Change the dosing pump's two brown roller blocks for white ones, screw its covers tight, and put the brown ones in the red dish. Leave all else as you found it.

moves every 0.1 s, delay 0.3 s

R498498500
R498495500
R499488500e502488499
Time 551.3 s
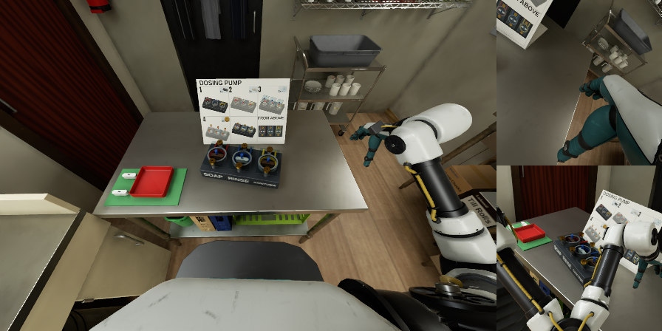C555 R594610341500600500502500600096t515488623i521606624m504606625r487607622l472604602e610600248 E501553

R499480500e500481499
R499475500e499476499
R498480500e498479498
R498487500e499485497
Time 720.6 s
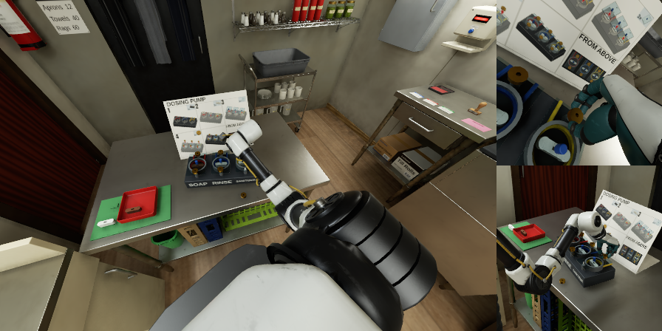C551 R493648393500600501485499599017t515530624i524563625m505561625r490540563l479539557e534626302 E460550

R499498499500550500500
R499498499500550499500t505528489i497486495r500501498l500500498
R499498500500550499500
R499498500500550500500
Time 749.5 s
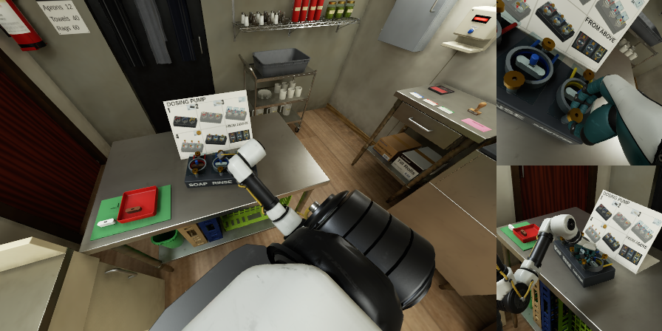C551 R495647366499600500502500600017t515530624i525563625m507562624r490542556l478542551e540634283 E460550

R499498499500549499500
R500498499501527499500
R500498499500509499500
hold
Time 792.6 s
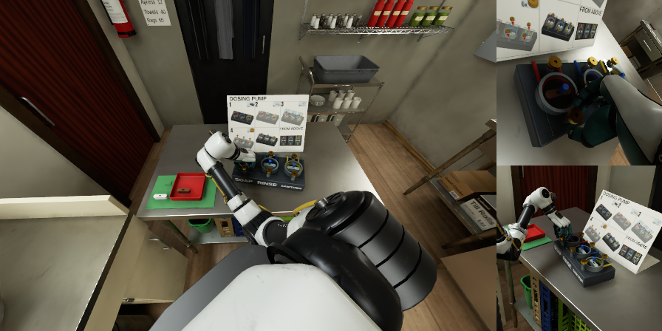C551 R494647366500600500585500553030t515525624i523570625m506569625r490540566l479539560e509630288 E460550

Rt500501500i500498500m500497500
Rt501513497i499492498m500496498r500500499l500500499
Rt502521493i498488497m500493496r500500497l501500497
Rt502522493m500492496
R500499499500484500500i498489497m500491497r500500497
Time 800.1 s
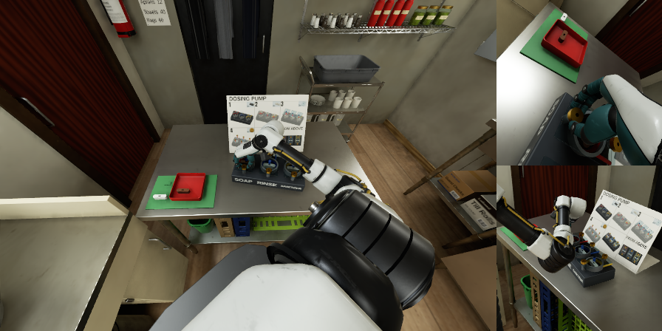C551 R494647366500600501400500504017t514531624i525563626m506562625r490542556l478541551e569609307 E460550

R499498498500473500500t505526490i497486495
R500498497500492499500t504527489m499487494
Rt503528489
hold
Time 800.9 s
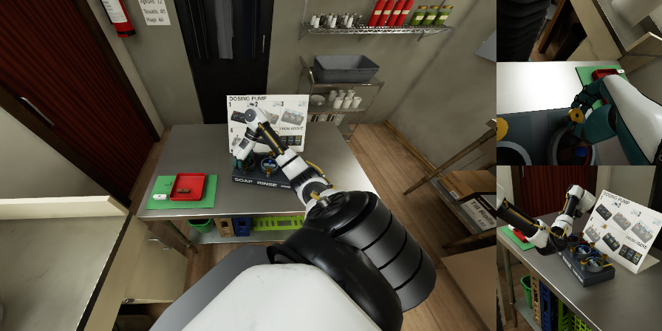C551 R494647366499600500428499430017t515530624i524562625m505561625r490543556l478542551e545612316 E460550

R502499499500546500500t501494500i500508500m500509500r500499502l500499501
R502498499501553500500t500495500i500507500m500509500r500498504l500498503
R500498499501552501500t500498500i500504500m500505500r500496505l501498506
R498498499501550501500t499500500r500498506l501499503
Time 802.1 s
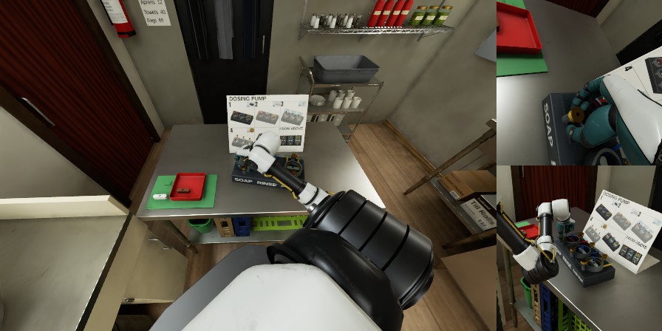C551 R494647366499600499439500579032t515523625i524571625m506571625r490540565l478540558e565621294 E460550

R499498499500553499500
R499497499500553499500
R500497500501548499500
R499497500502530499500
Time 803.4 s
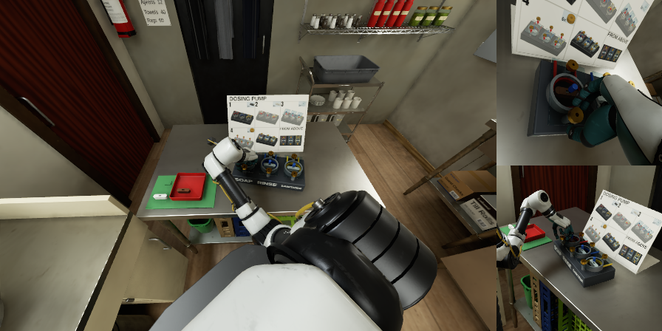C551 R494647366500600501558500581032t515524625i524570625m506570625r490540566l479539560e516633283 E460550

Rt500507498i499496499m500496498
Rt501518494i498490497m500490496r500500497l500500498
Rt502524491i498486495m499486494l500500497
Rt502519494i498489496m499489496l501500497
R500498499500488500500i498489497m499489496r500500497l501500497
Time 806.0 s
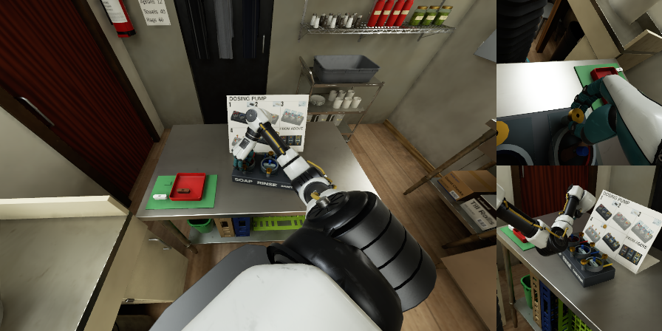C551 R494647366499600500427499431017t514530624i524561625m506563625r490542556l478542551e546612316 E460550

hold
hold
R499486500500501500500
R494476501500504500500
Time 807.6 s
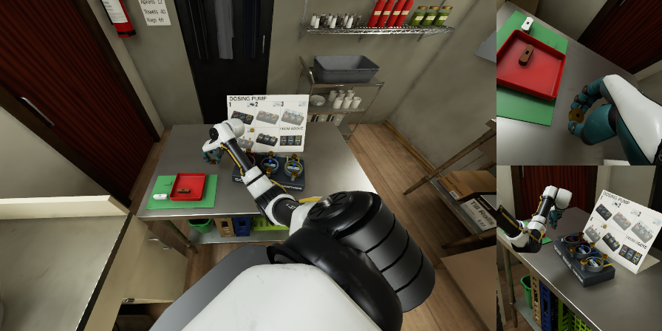C551 R456652377499600499405500531017t515530624i524562625m505563625r490543556l478542551e518622306 E460550

R487521502501513500500
R494517500502507500500
R499512499
R500507499
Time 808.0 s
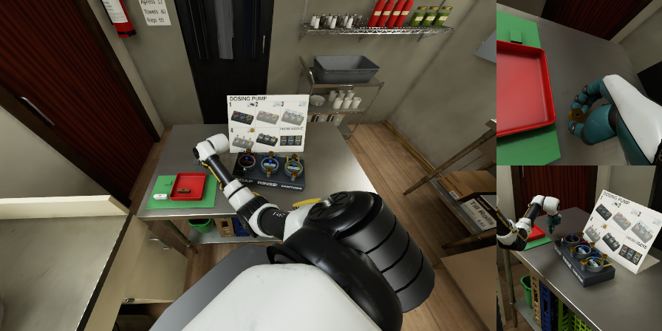C551 R446665380500600499423500563017t515530624i524562625m505563625r490543556l478542551e505624298 E460550

hold
hold
hold
Rt501514496i499493498m500492497
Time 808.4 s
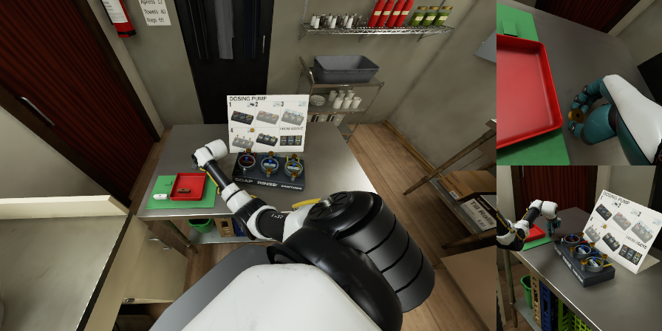C551 R445670380500600500425499566017t515530624i524562625m505563625r490543556l478542551e503624296 E460550

R499499498500499500500t500501500i500499500m500499500
Rt500498500i500502500m500502500
R500496499500501500500t500497500i500504500m500504500
R503487500500504500500t500491500i500511500m500511500r500499502l500499501
R508476500500509500500t500489500i500513500m500512500r500500504l501498505
R519467503500523500500t500492500i500509500m501508500r500499504l500499504
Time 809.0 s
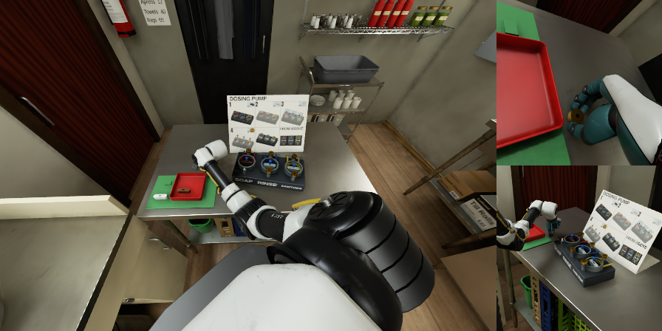C551 R445670380500600500424499565020t515528624i524563626m506564626r490543556l478542551e503624296 E460550

R530463505500538500500t500497500r500498506l501498504
R537461507500546500500r500498505l501499504
R539460508499549500500r500499504l501499504
R540461509499550499500
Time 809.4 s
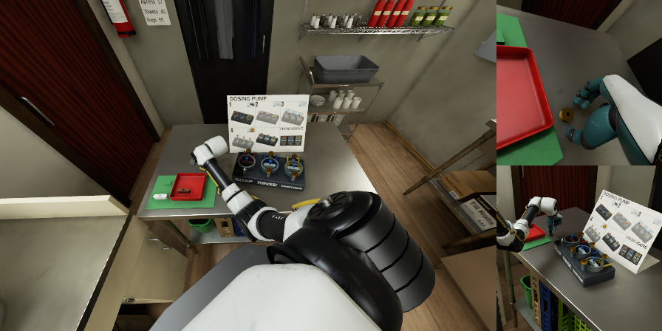C551 R449662381500600500436499577042t515518624i524575626m506576626r490542560l478540554e504625294 E460550

R542464509500551499500r500500502
R546472510500551499500l500500501
R549481510499551499500
R550489511499549499500
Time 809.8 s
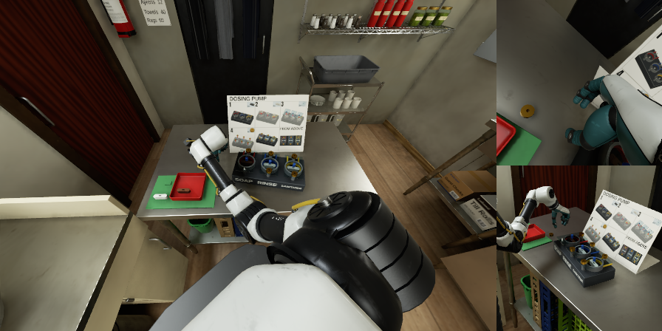C551 R464646385499600500498500600043t515518624i524576626m507576626r490541565l479539558e503625295 E460550

R547494510500544499500
R539497508500535499500
R531497506500528499500
R523498504499521499500
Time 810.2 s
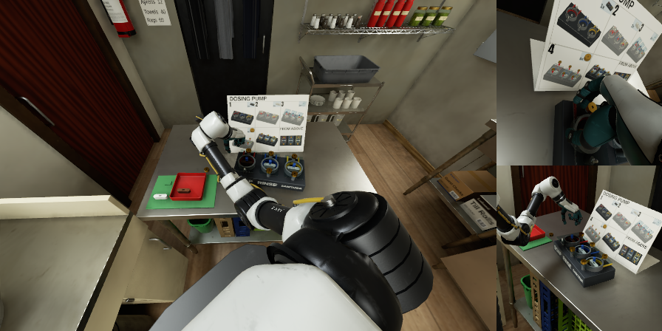C551 R484638389499600500564501577043t515518624i524576626m507576626r490540566l478539559e503620304 E460550

R516498502499515499500
R508498500500507500500
hold
R501498498500500500500
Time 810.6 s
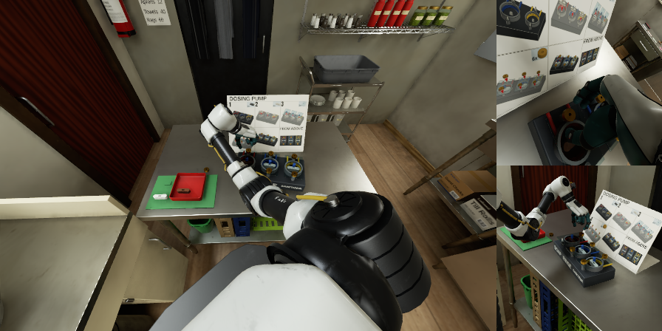C551 R497638392499600501590500543043t515518624i524576626m507576626r490540566l478539559e506615311 E460550

hold
R500500499500502500500
R499507499500509499500
R499515499499516499500
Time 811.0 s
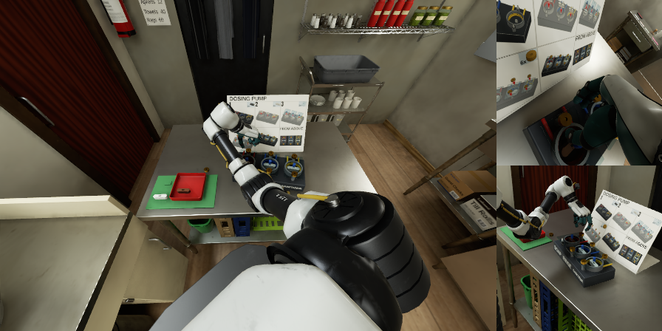C551 R499638392499600500593500537043t515518624i524576626m507576626r490540566l478539559e507614313 E460550

R500517499500519499500
R500514499500519500500
R500511498500517500500
R500507498500514500500
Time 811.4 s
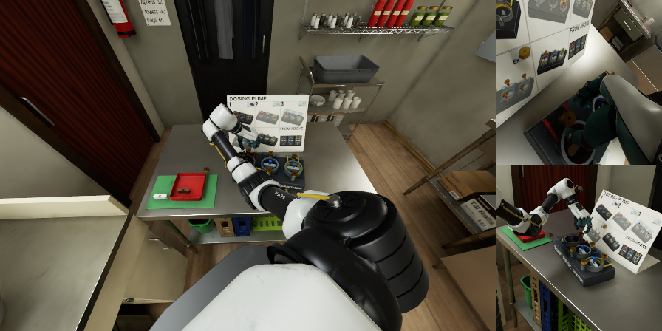C551 R499643393500600499597500523043t515518624i524576626m507576626r490540566l478539559e505612314 E460550

R500503499500508500500
hold
hold
R500498498
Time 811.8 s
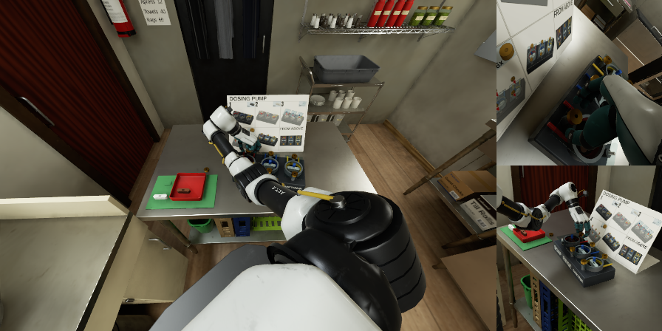C551 R499648392500600499600500501043t515518624i524576626m507576626r490540566l478539559e502608317 E460550

Rt500506500i500493500m500493500
Rt500512500i500487500m500487500
Rt500512500i500487500m500487500
Rt500510500i500493500m500494500
Rt500500499i500498499m500499499
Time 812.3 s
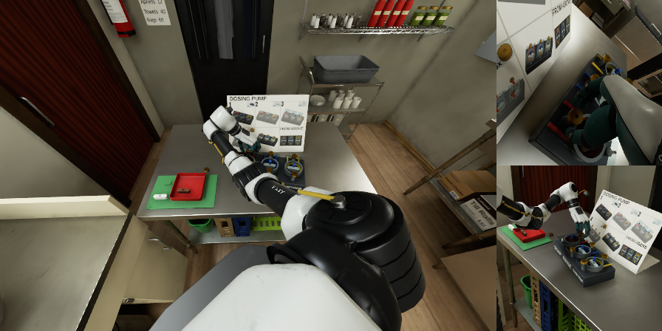C551 R499648393500600499600500500037t515521624i524572626m507573626r490540566l478539559e502607318 E460550

Rt501510497i499495498m499496498r500500499l501500499
Rt502520493i498489496m499490495r500500497l501500497
Rt503527490i498486495m499487494
R500498498501496500500m500489495r500500497
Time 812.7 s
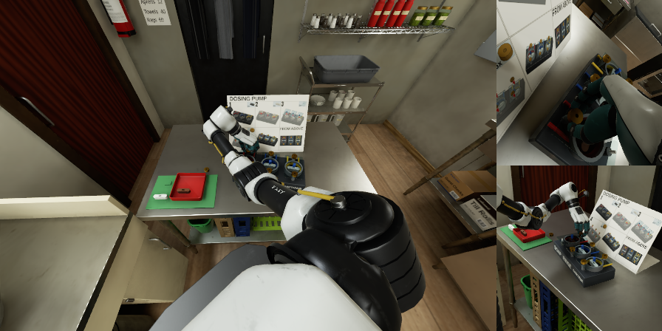C551 R499648393500600499600500500022t515527625i524564626m507564625r490540566l478539559e502607318 E460550

R500498499501478500500t504527490i498486495m500489495r500500497l501501497
R500498499500458500500
R500498499500446500500r500500497
R500498499500442500500r500501497l500500498
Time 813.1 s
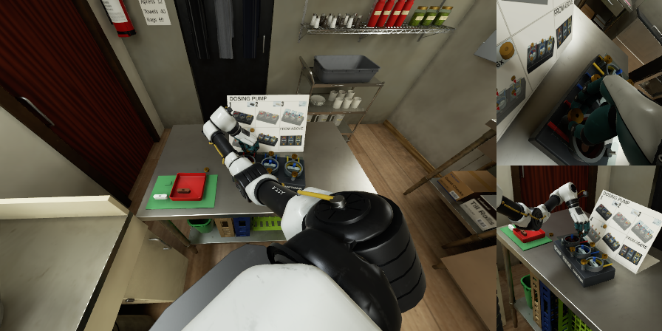C551 R499648392500600500600500505017t514530624i525562625m506562624r490540563l479539556e502608317 E460550

R501498499500441500500
R500498499500441500500
R500498499500441501500m499489496r500501498l500501498
R500498499500442501500
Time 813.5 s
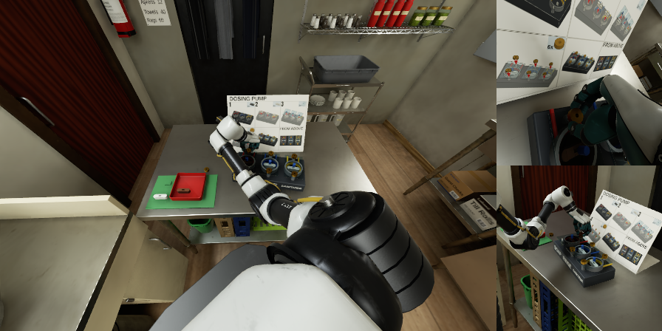C551 R499648393501600499569500572017t515530624i525562625m506561624r490541559l479540553e514621307 E460550

R500498499500442501500
R500498499500444501500i497485495m500490496r500501498l500501499
R500498498499446501500
R500498498499449501500
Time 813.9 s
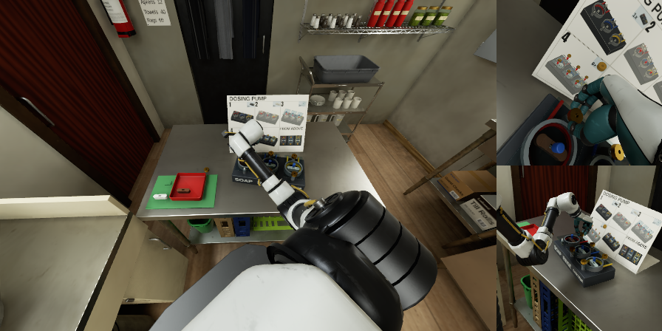C551 R499648393501600500492500600017t516530624i525562625m505561624r490542557l478541551e536625302 E460550

R500499499499451501500t501526490
R500498499499453501500
R500498498499454501500
R500499499499452500500
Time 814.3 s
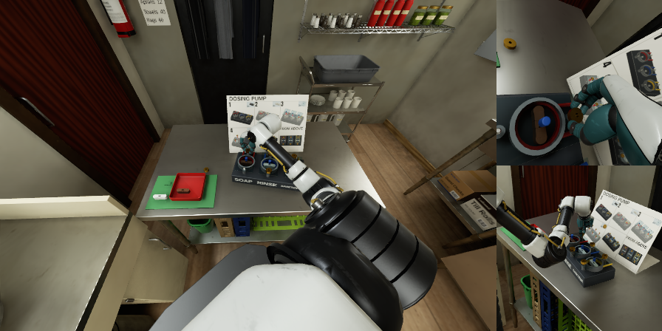C551 R499648392501600500426501567017t516530624i525563625m506561625r490543556l478541551e555616308 E460550

R501499499499451500500
R500498498499462500500
R500498498499480500500
Rt500522492i496486495m500491496
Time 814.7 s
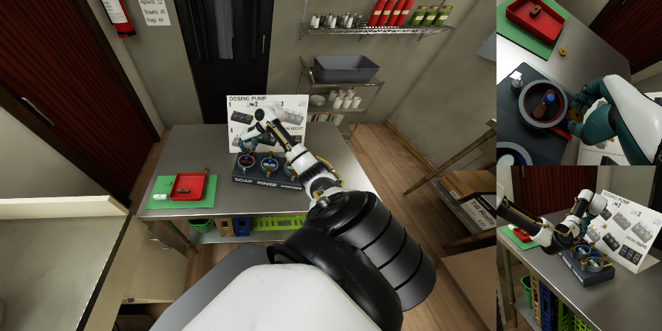C551 R499648393501600500400501506017t516530624i525563625m506561625r490543556l478541551e552608318 E460550

R501498498500499500500t499517494i497488496m500494497
hold
Rt501519494m500492497
Rt501510497i499494498m500496498
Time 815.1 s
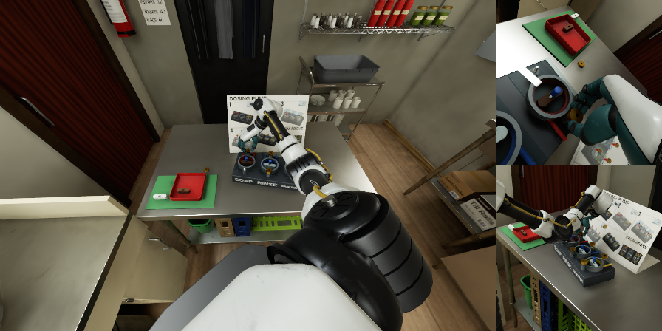C551 R499648393500600500402500480017t515530624i524563625m506561625r490543556l478541551e542604324 E460550

R500498498t501500500i499500500m500499500
R500498499500511500500t501498500i500502500m500502500
R501499499500530499500t500496500i500504500m500504500
R501499498500543499500t500495500i500507500m500508500r500499502l500499501
R500498497501547500500i499506500m500508500r500498506l501498505
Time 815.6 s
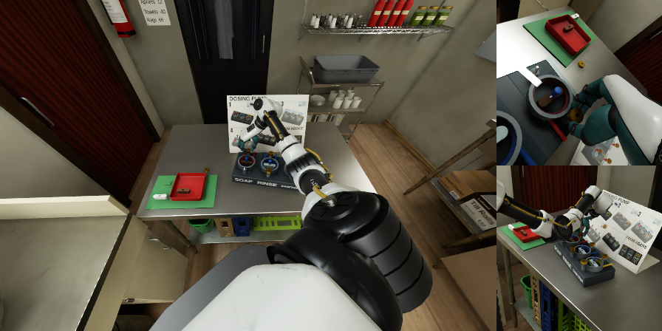C551 R499648393500600500402500480019t514529624i524564625m506563625r490543556l478541551e542604324 E460550

R498497497501547501500i500503500r500499505l500499504
R498498498501547501500m501501500r500499503l501498504
R498499499501548500500r500500502l500499504
R498499499500549500500r500500502
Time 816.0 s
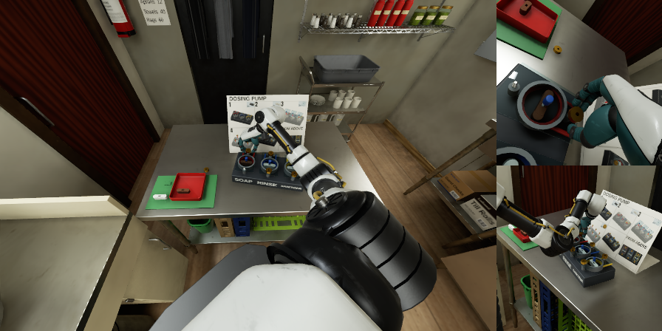C551 R499648393501600499405502531031t514524624i524570626m506570625r490541558l478540552e555610316 E460550

R498499499500553500500r500500502l500501503
R499499499500555499500r500500502l501500502
R499499499500557499500r500500502
R499499499500559499500r500500502
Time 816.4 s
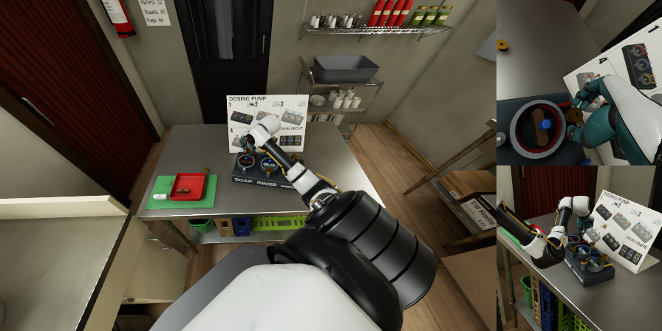C551 R499648393500600499446500584033t514523624i524571626m507571625r490541562l478539557e553618307 E460550

R499499499500559498500r500500502
R498499498499559498500
R498499498499559499500
R499498499499558499500
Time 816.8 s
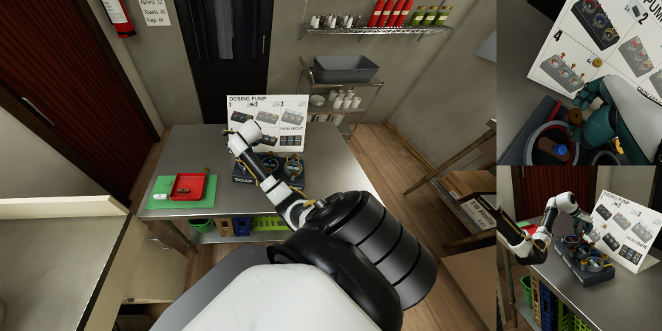C551 R499648393499600500523500597033t514523624i524571626m507571625r490541565l479539559e531626302 E460550

R499498499499558499500
R499498498499553499500
R500497497500534499500
R500497497500513499500
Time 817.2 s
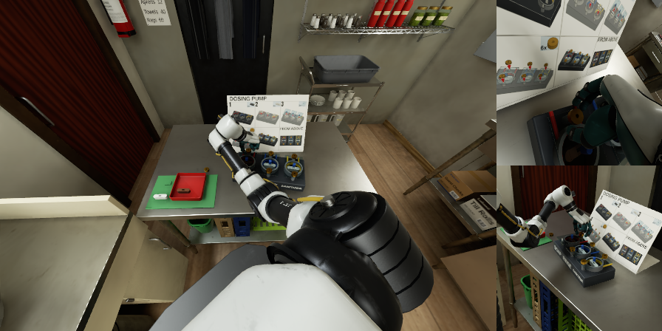C551 R499648393499600500587501549033t514523624i524571626m507571625r490541566l479539559e510618309 E460550

hold
hold
hold
hold
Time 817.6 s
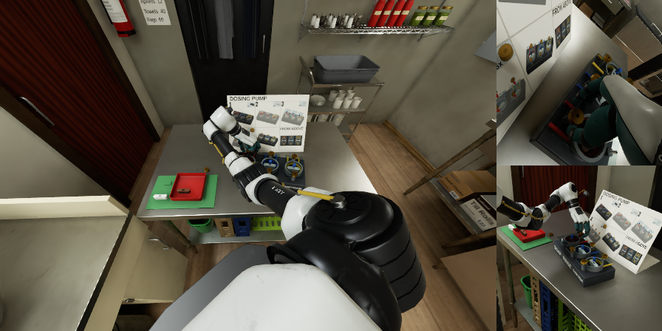C551 R500648392500600500600500500033t514523624i524571626m507571625r490541566l479539559e502607317 E460550

Rt501511501i500494500m500490501
hold
Rt501506500i500494500m500495500
Rt500499499i500494500m500499499
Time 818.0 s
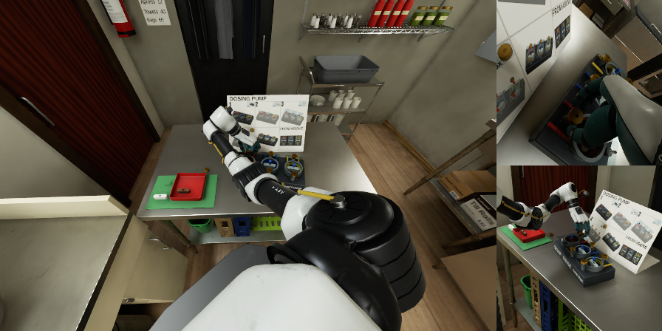C551 R499648393501600500600499500033t514523624i524571626m507571625r490541566l479539559e502607317 E460550

R501498498t501509497i499497499m499494497
Rt502520494i498493497m499489496r500500498l500501498
Rt502525493i498493497m499488496r500500497l500500497
Rt502526492i499492497l501500497
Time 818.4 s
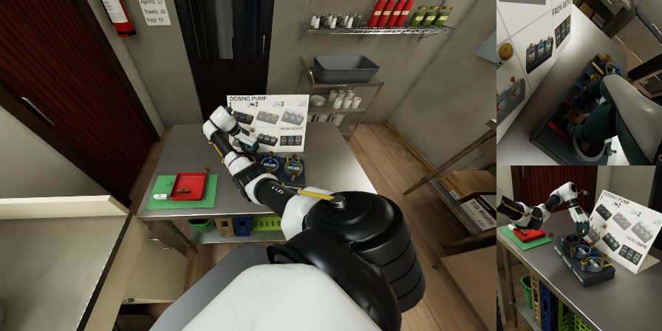C551 R499648393500600500600500500022t515527625i524563626m507564626r490541566l479539559e502607317 E460550

R500498499500488500500t502527490i499490497m499488495r500500497l501500497
R501498499500467500500t503529489i498489496m499486494r500500497
R501498499500451501500t503530488i498488496m500485493l500500498
R501498499500443500500r500500497l500500498
